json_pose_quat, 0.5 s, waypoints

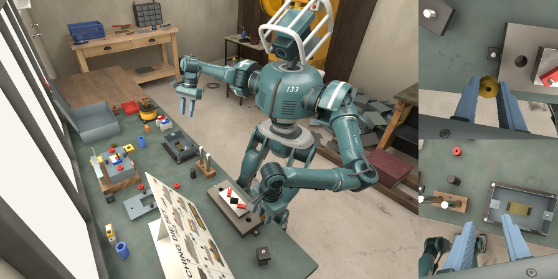R 385 -301 252, 31 6 -95, 16 -99 -1, 34. L 525 207 92, 0 0 -100, -36 -93 0, 23. Base. Camera 982 382 788, -58 -54 -61, -66 75 -3
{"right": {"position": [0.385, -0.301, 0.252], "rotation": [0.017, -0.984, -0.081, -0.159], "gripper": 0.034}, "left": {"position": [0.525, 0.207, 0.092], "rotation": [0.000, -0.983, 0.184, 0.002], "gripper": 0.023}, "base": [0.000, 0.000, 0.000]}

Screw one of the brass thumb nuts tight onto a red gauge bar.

{"left": {"position": [0.508, 0.124, 0.108], "rotation": [-0.002, -0.965, 0.262, 0.002], "gripper": 0.000}}
